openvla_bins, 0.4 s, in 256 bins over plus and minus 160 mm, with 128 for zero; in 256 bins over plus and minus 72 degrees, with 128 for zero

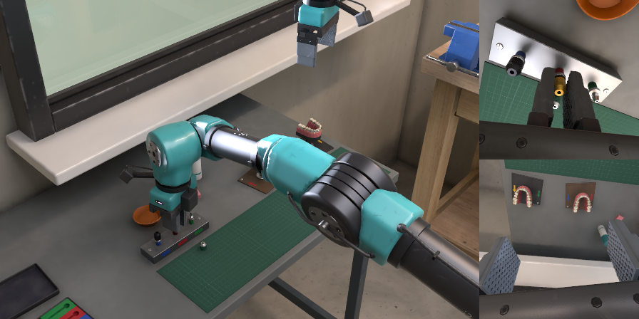R 159 -228 1264, 1 80 60, -46 53 -71, 94. L -134 127 1259, -4 80 60, 49 -51 71, 13. Camera 905, -1 -80 -60

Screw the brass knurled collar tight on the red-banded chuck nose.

128 128 128 128 128 128 255 128 128 128 127 140 138 76
